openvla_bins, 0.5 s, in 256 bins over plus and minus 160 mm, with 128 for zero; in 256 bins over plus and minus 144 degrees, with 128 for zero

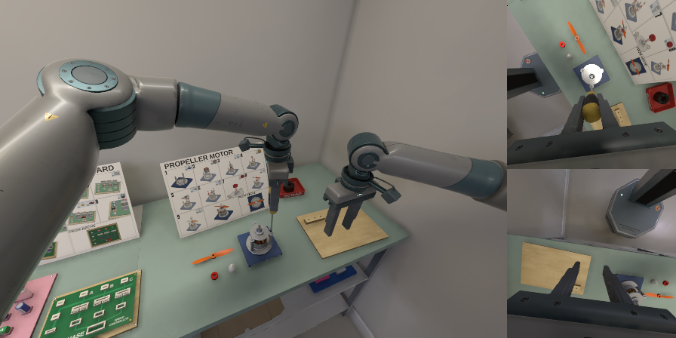R 250 174 589, 0 82 57, -93 21 -30, 56. L 61 104 612, 0 82 57, -2 -57 82, 29. Base. Camera 667, 0 -82 -57

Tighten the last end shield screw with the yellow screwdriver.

128 128 128 128 128 128 111 129 127 129 128 171 158 37 128 128 128
